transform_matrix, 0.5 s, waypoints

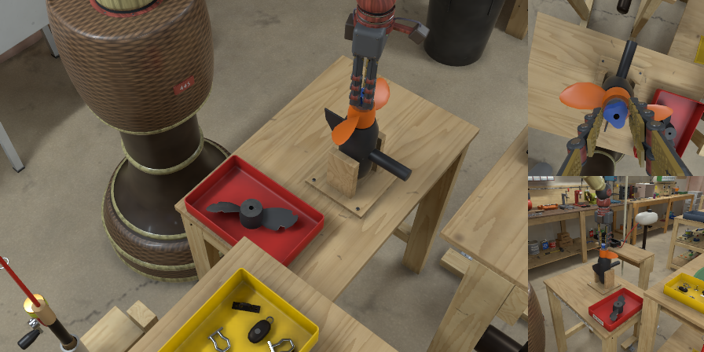R 636 149 295, 0 0 -100, 45 -89 0, 37. Camera 1144 -529 1162, -46 37 -81, 67 74 -4
matrix: 0.891 0.454 0.004 0.636 0.454 -0.891 0.004 0.149 0.005 -0.002 -1.000 0.295; gripper: 0.037

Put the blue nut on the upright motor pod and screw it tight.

matrix: 0.554 0.833 0.002 0.635 0.833 -0.554 0.005 0.149 0.005 -0.001 -1.000 0.295; gripper: 0.043
